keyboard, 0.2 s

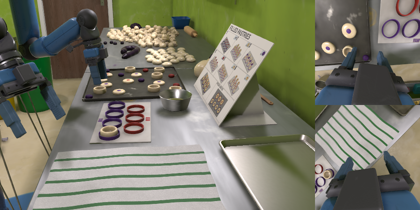R -253 285 635, 48 82 -30, -52 0 -85, 94. L -224 368 1212, 15 99 -3, -17 0 -99, 63. Base. Camera 456, -1 37 93, 100 1 0

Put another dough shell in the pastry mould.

L> a9 f6 w37 j1
